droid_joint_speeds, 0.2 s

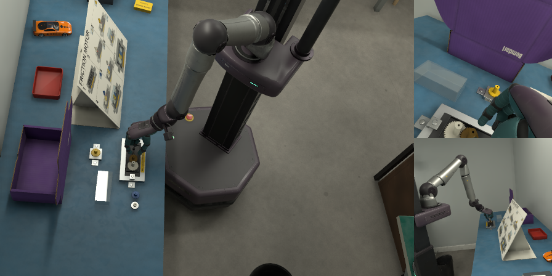R joints 10 59 -1 112 27 -35 23, 544 -121 75, 28 14 -95, 58 -81 5, 9, tips 15 30 124, 15 64 125, 7 44 74, -10 40 66, -21 39 59. Torso joints 831. Base. Camera 1281 290 1730, -49 -13 -86, -55 81 20

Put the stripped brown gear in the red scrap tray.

[-0.04, 0.16, 0.00, -0.15, 0.04, -0.01, 0.00, 0.91, 0.000, 0.000, 0.000, 0.000, 0.000, 0.000, 0.000, 0.000, 0.000, 0.000, 0.000, 0.000, 0.000, 0.000, 0.000, 0.000, 0.000, 0.000, 0.00]
